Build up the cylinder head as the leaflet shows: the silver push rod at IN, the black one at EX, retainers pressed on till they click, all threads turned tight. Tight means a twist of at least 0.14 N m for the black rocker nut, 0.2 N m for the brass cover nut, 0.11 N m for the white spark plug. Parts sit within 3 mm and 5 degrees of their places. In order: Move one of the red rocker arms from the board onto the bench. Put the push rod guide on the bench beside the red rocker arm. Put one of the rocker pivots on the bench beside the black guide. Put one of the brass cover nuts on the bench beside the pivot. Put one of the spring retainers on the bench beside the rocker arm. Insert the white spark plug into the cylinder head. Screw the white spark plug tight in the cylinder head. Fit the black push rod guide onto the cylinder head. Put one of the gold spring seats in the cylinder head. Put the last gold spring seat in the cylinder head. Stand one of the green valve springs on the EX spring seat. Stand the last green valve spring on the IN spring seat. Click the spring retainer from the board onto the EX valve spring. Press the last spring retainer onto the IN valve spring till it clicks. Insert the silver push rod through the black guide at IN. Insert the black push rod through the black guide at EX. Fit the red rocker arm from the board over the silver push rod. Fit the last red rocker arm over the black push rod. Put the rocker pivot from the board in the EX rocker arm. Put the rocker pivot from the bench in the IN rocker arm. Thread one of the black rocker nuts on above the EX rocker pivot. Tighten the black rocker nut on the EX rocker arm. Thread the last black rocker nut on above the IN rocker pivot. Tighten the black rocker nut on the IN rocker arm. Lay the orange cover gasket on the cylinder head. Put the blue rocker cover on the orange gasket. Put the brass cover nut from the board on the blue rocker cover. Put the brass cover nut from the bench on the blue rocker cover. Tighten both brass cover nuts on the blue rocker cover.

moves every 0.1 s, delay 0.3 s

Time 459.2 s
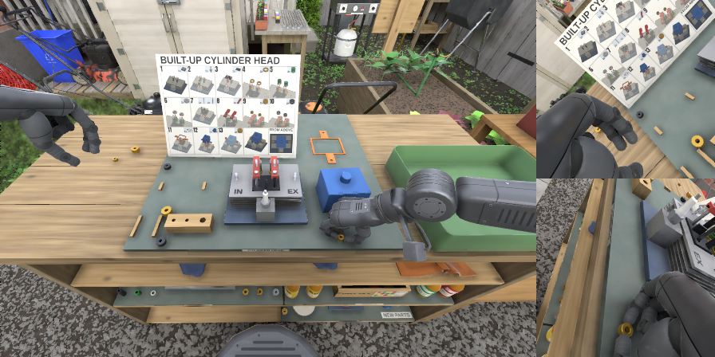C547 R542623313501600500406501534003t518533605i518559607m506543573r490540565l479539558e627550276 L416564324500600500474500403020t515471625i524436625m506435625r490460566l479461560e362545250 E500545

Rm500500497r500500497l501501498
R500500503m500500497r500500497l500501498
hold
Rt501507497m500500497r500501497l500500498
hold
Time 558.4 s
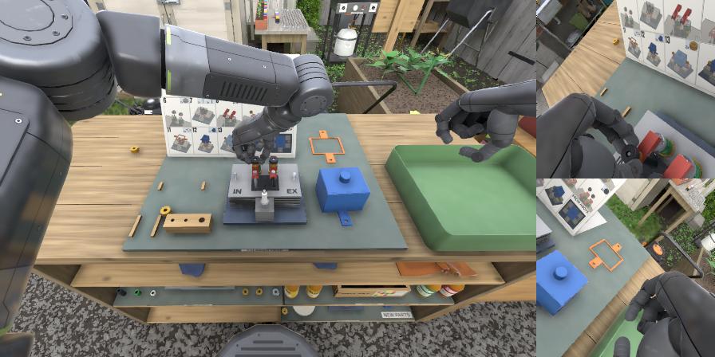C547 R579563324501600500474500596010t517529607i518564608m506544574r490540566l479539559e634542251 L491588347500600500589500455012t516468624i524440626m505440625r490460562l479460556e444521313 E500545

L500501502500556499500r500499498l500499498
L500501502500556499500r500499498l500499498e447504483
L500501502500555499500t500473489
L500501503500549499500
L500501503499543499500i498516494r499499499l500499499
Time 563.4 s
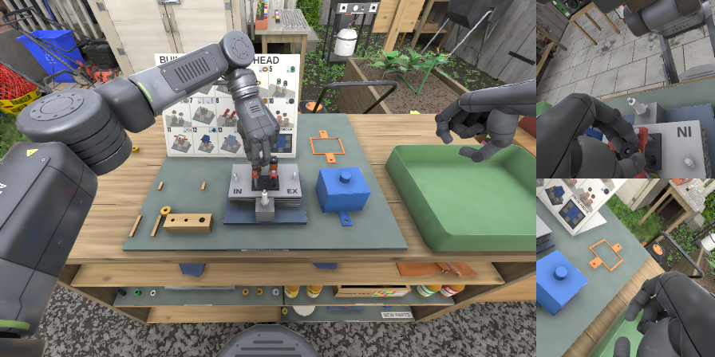C547 R580563324501600500474500596010t517529607i518564608m506544574r490540566l479539559e634542251 L491589347500600500450500587010t522463623i524438626m505438624r490460559l479460554e433549319 E500545

L501503506500498500500t497495498i499505498m500502499r500500501
L501503506500496500500t500501500i500499500m500499500l500501501
L500502506500497500500t500501500i499499500m500498500r500501501
Lt500501500i499499500m500498500
L501499505t500502500i499498500m500498500
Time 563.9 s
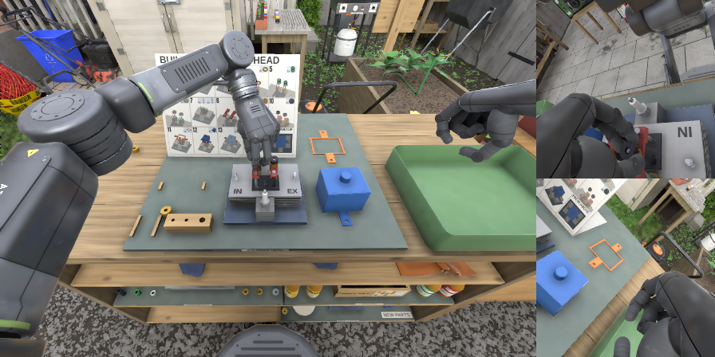C547 R580563324501600500474500596010t517529607i518564608m506544574r490540566l479539559e634542251 L491589348500600500447501585012t522465623i525437626m505437623r490459558l478459552e432549319 E500545

R498501503t500501499i500499499 L501494505t500503500i500498500m500497500
R496503506500501500500t500501500 L500484505i500498499m500497500
R493507512i500499500 L498476505500499500500m500499500
R487514522500502500500t500501500 L491473502500492500500t498502501i500498500m500501501r500500502l501500502e469479492
R482521532500503500500 L481474499500484500500t496503501i499499500m501502501r500500503l501501502e451478487
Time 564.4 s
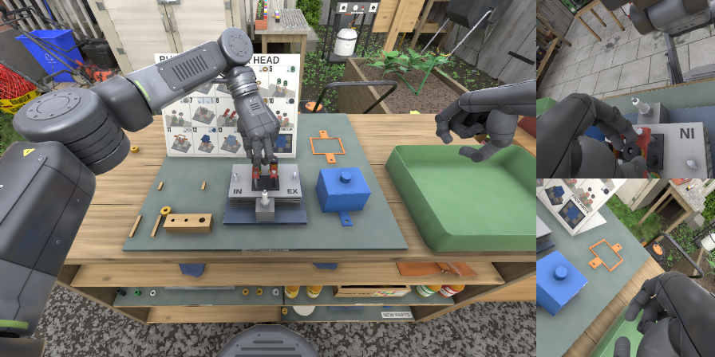C547 R580563324501600500474500597009t517530606i518564608m506544574r490540566l479539559e634542251 L491587347500600500447500584019t522468623i524434626m505434624r490460558l478460553e432549319 E500545

R477527540500504500500 L468481494500474500500t495504501m501501501r500501503l501502503e430484479
R474530545500505500500e490487523 L459487491499466500500t496503500i500501500m501500501r500500502l500501503e417487468
R473532546500505500500e487486526 L453492488499460500500i500501500m501499501r500500502l500500502e413489457
R474531547501505500500 L451491486500457500500r500500502l500500502e416489447
R475533546501506500500 L451494485499456500500t499501500r500500502e423493439
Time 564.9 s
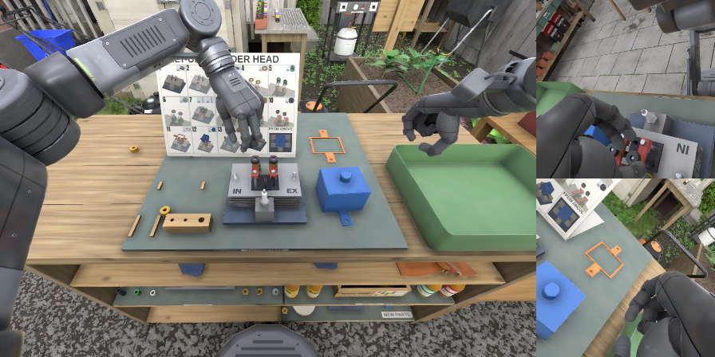C548 R570574340501600499480501598008t517531606i518563608m506544574r490540566l479539559e628533266 L479573343500600500420499560024t517472624i524432625m506434625r491461562l479462556e411541312 E500545

R476532546501506500500 L451494486499457499500l500500502e434494435
R476532547500505500500 L451494487499457500500r499499501e443497432
R476533548500505500500 L451494487500457500500r499499501l500499501e451499429
R475533548501506500500 L451494487500457500500r500499501
R476533548501506500500 L451494486499456500500r500500501
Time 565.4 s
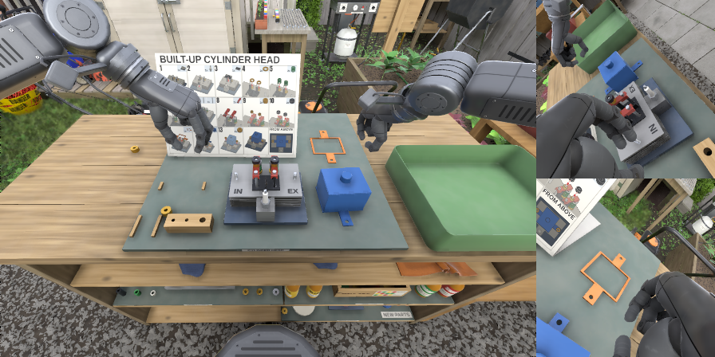C548 R557591364501600499489501599008t517531606i518563608m506544574r490540566l479539559e613530290 L453569335500600500401500485025t515473624i524433625m507433626r490461564l479462559e378540286 E500545

R478532544501505500500 L452494486499457500500r500500501
R482531538500504500500 L452493487499458500500
R488529528 L456494488499461500500
R494525518501502500500 L463495490499467500500
R498517510 L476497494499478500500
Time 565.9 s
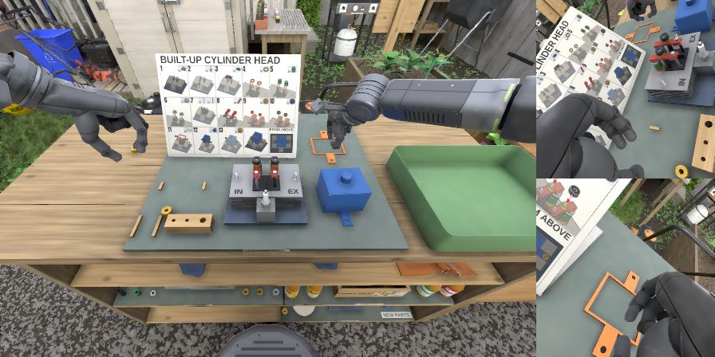C547 R545608385501600499498501600008t517531606i518563608m506544574r490540566l479539559e594539308 L428566327500600500441500419025t515474624i524433625m507433626r490460566l478461560e365544259 E500545

R500510506 L487498498499487500500
L494499501
R501504504
L500501502
L500501502500500500500
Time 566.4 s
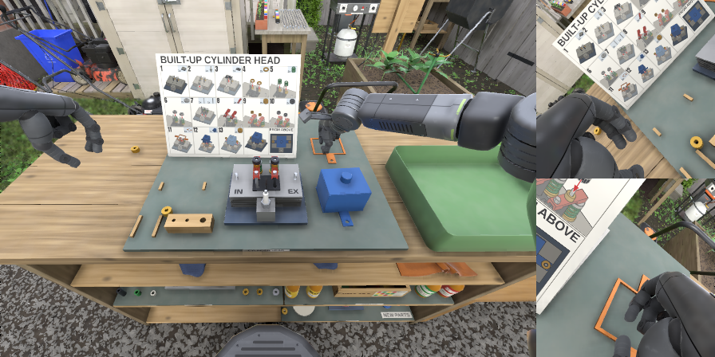C547 R543615389501600500499500600008t517531606i518563608m506544574r490540566l479539559e589544311 L416564324501600500474500403025t515474624i524433625m507433626r490460566l478461560e363547251 E500545

hold
hold
R500506503e511488493
R500512503e511490493
R499517503
R500519503
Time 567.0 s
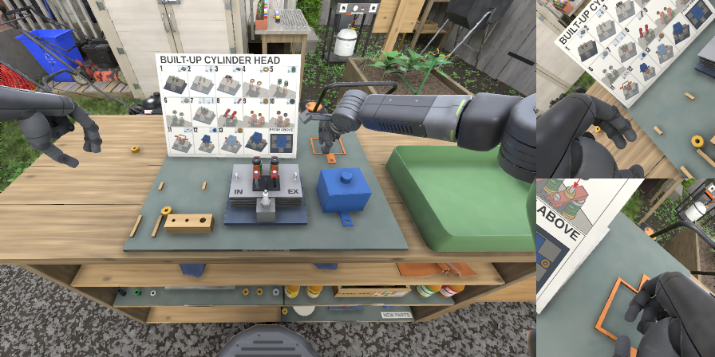C547 R543615389501600501500499600008t517531606i518563608m506544574r490540566l479539559e589545311 L416564323500600500474500403025t515474624i524433625m507433626r490460566l478461560e363547251 E500545

R500516503
R500510504
R500506504
hold
hold
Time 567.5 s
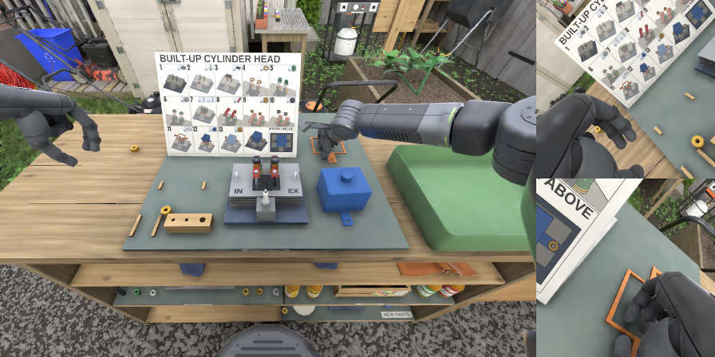C548 R543622389501600500500500600008t517531606i518563608m506544574r490540566l479539559e588547312 L416564323500600500474500403025t515474624i524433625m507433626r490460566l478461560e363547251 E500545

Rt500502500i500497500
Rt500504500i500495500
Rt500504500
Rt500503500i500496500
Rt500502500i500496500
Rt500502500i500496500
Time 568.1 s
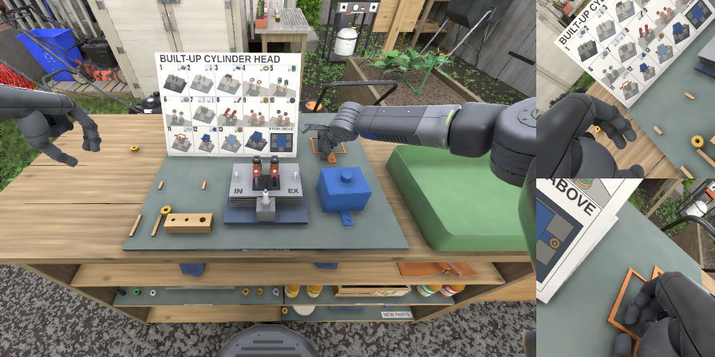C548 R543622389500600501500499600002t517534606i518559607m506544574r490540566l479539559e588548312 L416564323500600500474500403025t515474624i524433625m507433626r490460566l478461560e363547251 E500545

Rt500502500i500496501
Rt500503500i500496500
R500503503t500503500i500496500
Rt500504500
Rt500500499i500499499
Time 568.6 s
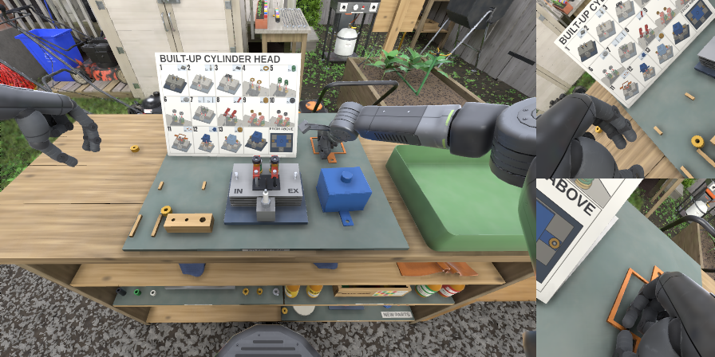C548 R543622389500600501500499600000t517537606i519555608m506544574r490540566l479539559e588548312 L416564323500600500474500403025t515474624i524433625m507433626r490460566l478461560e363547251 E500545

Rt501503498i501497498m500500498r500500498l500500499
Rm500500497r500500497l501500497
R500502503i501496498m500500497r500500497
R500501503t500503498m500500497r500500497l501500498
R500501504m500500497r500500497l500500498
Rt500504498m500500497r500500497l500500498
hold
Ri500496498m500500497r500501497l500501498
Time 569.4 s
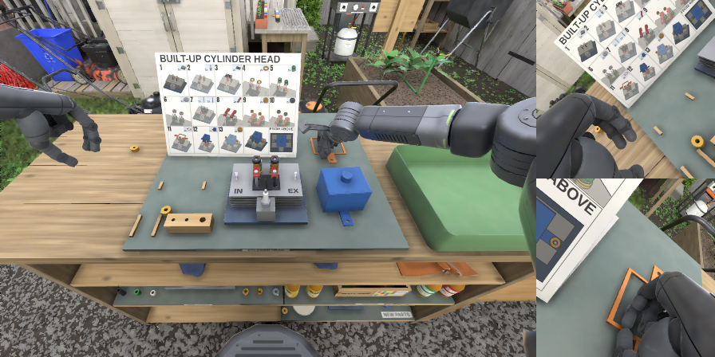C548 R543622388501600500500500600000t518538606i519553607m506544570r490540562l479539556e589547312 L416564323500600500474500403025t515474624i524433625m507433626r490460566l478461560e363547251 E500545

hold
Rm500500497r500501498l500501498
R500502503
R501502503m500501498r500501498l500501498
hold
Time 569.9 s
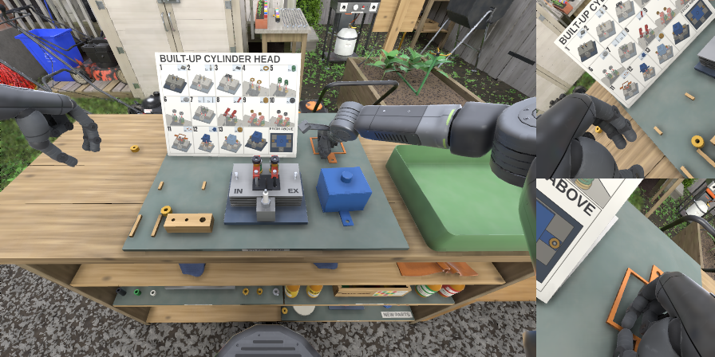C548 R543622389501600500500500600000t517538606i519553608m507544566r490541558l479540553e589547312 L416564323500600500474500403025t515474624i524433625m507433626r490460566l478461560e363547251 E500545

hold
Rr499502499
hold
R500503503499499500500
R501503503499497500500
R504503502499493500500
